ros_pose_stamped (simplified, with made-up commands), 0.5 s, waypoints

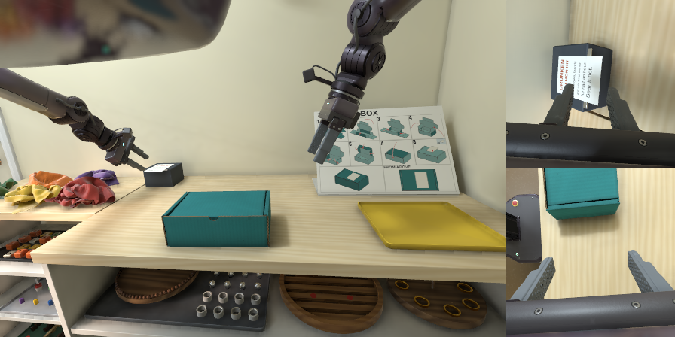R 485 -222 190, -1 42 -91, 100 4 0, 90. L 732 372 120, 68 -29 -68, -71 0 -71, 40. Base. Camera -59 -157 304, 95 14 -26, 13 -99 -5
right_pose: {position: {x: 0.4851, y: -0.2219, z: 0.1900}, orientation: {x: -0.678, y: -0.703, z: -0.150, w: 0.155}}
right_gripper: {position: 0.0896}
left_pose: {position: {x: 0.7315, y: 0.3715, z: 0.1199}, orientation: {x: -0.606, y: 0.686, z: -0.365, w: 0.171}}
left_gripper: {position: 0.0405}
base: {forward: 0.0000, left: 0.0000, turn_left: 0.000}

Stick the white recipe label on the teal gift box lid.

right_pose: {position: {x: 0.4854, y: -0.2218, z: 0.1901}, orientation: {x: -0.678, y: -0.703, z: -0.151, w: 0.155}}
right_gripper: {position: 0.0496}
left_pose: {position: {x: 0.7382, y: 0.3711, z: 0.1133}, orientation: {x: -0.607, y: 0.685, z: -0.365, w: 0.171}}
